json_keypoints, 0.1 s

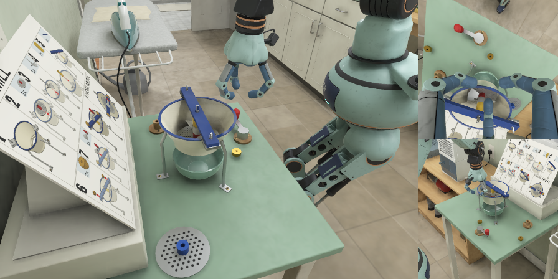R 374 314 939, 5 -1 -100, -30 95 -2, 42, tips 0 -29 133, 25 14 133, -25 15 132. Camera 392 900 1263, 7 -78 -62, -99 -10 2
{"arm": {"points": [367.8, 315.2, 1058.8, 382.8, 285.0, 939.6, 364.3, 343.9, 938.3], "thumb": [0.0, -29.2, 132.8], "index": [24.8, 14.2, 132.7], "middle": [-24.8, 14.6, 132.5]}}

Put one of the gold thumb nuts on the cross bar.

{"arm": {"points": [346.1, 297.6, 1046.4, 372.0, 275.2, 927.3, 334.0, 324.2, 926.0], "index": [24.6, 14.7, 132.2], "middle": [-25.1, 14.9, 132.4]}}
